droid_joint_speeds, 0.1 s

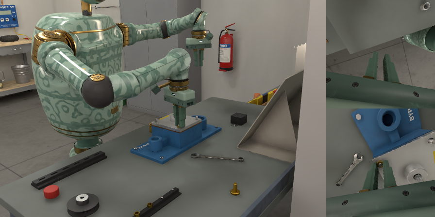R joints 77 32 -72 101 -149 123 145, 479 -139 100, 0 0 -100, -83 55 0, 12. L joints 93 72 -73 114 140 -128 34, 418 362 212, 0 0 -100, -80 -59 0, 13. Torso joints 330. Base. Camera 799 -1126 491, -34 89 -31, 94 35 -4

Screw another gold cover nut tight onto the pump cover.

[-0.01, 0.00, 0.01, 0.01, 0.02, 0.00, 0.00, 0.80, 0.00, 0.01, 0.00, 0.00, 0.00, 0.00, 0.00, 0.88, 0.000, 0.000, 0.000, 0.00]
